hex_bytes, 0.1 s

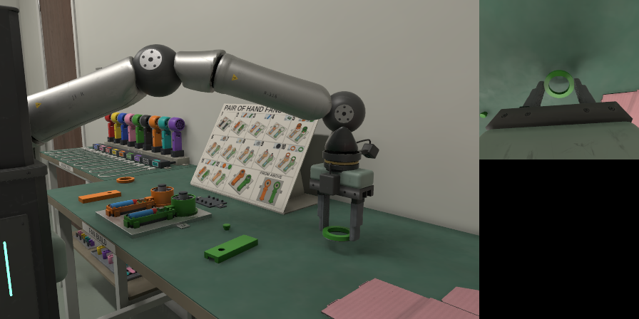R 189 262 691, 0 100 0, 65 0 -76, 59. Base. Camera 304, 0 18 98, 100 1 0

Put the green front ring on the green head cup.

7AA6DE7A08008008008E9800800800
